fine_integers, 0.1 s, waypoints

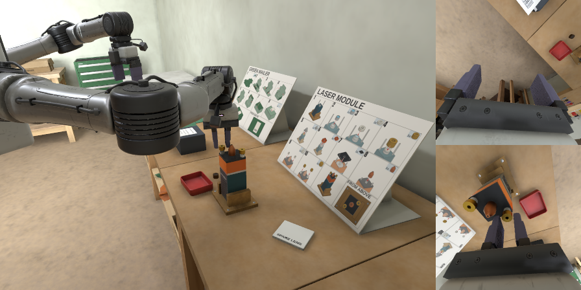R 436 -493 181, 0 -1 -100, -69 72 0, 22. L 441 -80 330, 0 0 -100, 0 -100 0, 94. Base. Camera -128 -963 495, 69 60 -40, 63 -77 -6
43586,-49257,18064,11708,-29109,81,2202,44128,-8043,33046,-31415,-5,-5,9400,0,0,0

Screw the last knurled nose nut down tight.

42841,-48882,18071,19061,-24936,-42,2202,44127,-8041,33044,-31415,-5,-4,9400,-27,40,-10
